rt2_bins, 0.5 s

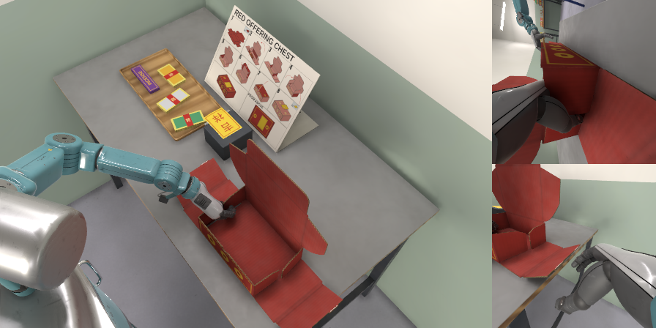R 475 -322 34, 0 58 -82, 99 14 10, 69, tips 15 5 124, 21 89 125, 4 89 125. L 546 128 21, 63 -1 -77, 0 100 -1, 0, tips 15 -42 123, 18 -53 124, 4 -54 123. Base. Camera 207 -404 1173, 35 45 -83, 78 -62 -1

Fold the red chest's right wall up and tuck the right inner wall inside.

0 129 174 116 109 134 123 71 128 128 128 128 128 128 128 128 128 128 128 128 128 128 128 255 128 128 128 128 128 128 128 128 128 128 128 128
